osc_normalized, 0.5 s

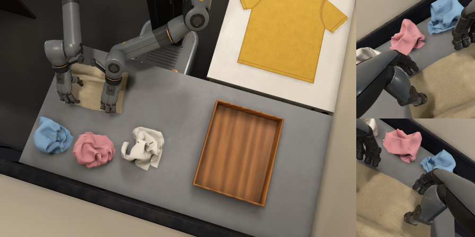R 580 -183 42, -4 17 -99, 100 6 -3, 60, tips 17 9 124, 27 87 125, 6 85 125, -16 85 121. L 572 -41 42, 0 -17 -99, -99 -11 2, 58, tips 17 -11 124, 27 -85 124, 6 -85 124, -16 -85 121. Base. Camera 783 347 1165, -19 -6 -98, -30 95 0

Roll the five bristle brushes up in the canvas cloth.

[0.032, 0.002, -0.120, 0.000, 0.000, 0.000, -0.24, 0.000, -0.010, -0.002, 0.000, -0.006, 0.001, 0.000, -0.001, -0.006, 0.000, 0.000, 0.000, 0.034, -0.001, -0.121, 0.000, 0.000, 0.000, -0.25, 0.000, 0.000, 0.000, 0.000, 0.000, 0.000, 0.000, 0.000, 0.000, 0.000, 0.000, 0.000, 0.000, 0.000, 0.000]
